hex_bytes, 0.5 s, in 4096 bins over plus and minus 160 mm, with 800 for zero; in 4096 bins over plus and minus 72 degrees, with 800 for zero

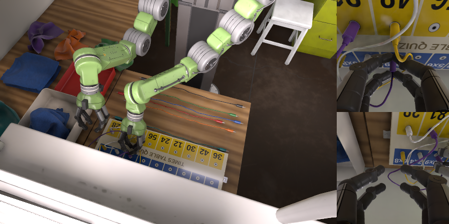R -268 777 365, -9 88 -46, 98 0 -20, 25, tips 18 -21 147, 18 21 146, -18 21 147, -18 -21 146. L -131 862 304, -16 85 -50, 95 0 -30, 0, tips 18 5 146, 18 -7 147, -18 -9 147, -18 9 147. Base. Camera 942, 2 88 48, 100 -2 0

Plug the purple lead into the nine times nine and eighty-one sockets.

800800800800800800CCE80080080080080080080080080080080080082580682D800800800FFF800800800800800800800800800800800800800800800
